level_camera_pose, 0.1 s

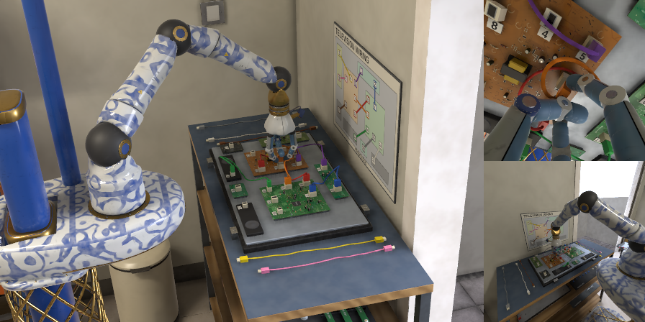R 52 984 1773, -1 100 1, 21 1 -98, 15, tips 0 18 121, 15 2 149, -14 1 148. Base. Camera 1053, -3 49 87, 100 6 0
R513746693499600501521501402015t500500500i500500500m500500500 B500500500

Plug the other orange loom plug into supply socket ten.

R513746693498600501521501402000t500499504i489500496m511502496
